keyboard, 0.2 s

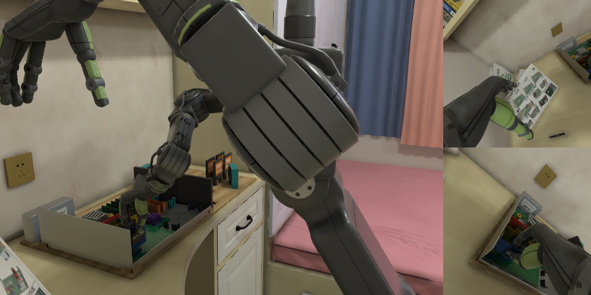R -223 440 896, -5 100 1, -89 -5 45, 3, tips 15 38 124, 24 56 125, 7 57 125, -10 43 56, -22 42 51. L -208 58 499, 0 100 2, 96 0 -27, 96, tips 15 12 123, 21 -106 124, 4 -106 125, -13 -107 122, -28 -104 102. Base. Camera 531, 0 25 97, 100 1 0

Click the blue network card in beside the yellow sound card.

R> f2 x3
